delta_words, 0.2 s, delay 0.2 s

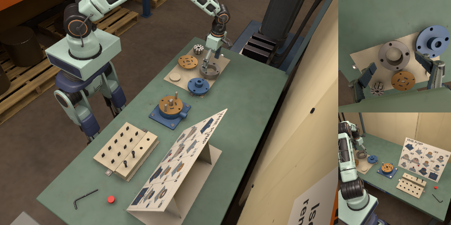R 259 853 1023, 0 100 0, -57 0 -83, 125. Base. Camera 924, 3 78 62, 100 -4 0

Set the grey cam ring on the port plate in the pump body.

R right 1 down 3 near 1 tipaway 0 B500500500
